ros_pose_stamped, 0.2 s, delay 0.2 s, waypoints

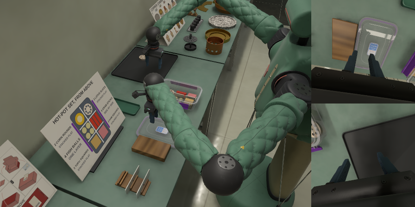R 784 -152 925, 0 1 -100, 99 -13 0, 72. L 652 326 961, 0 -1 -100, -14 -99 0, 30. Base. Camera 408 1195 1863, 19 -72 -67, -97 -26 0
right_pose: {position: {x: 0.7842, y: -0.1523, z: 0.9245}, orientation: {x: -0.753, y: -0.658, z: -0.001, w: 0.003}}
right_gripper: {position: 0.0717}
left_pose: {position: {x: 0.6519, y: 0.3256, z: 0.9611}, orientation: {x: 0.998, y: -0.070, z: 0.002, w: 0.002}}
left_gripper: {position: 0.0304}
base: {forward: 0.0000, left: 0.0000, turn_left: 0.000}

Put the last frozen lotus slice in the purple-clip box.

right_pose: {position: {x: 0.8376, y: -0.2335, z: 0.9130}, orientation: {x: -0.753, y: -0.658, z: -0.002, w: 0.001}}
left_pose: {position: {x: 0.6520, y: 0.3260, z: 0.9609}, orientation: {x: 0.997, y: -0.073, z: -0.002, w: 0.003}}
base: {forward: 0.0004, left: -0.0004, turn_left: 0.000}
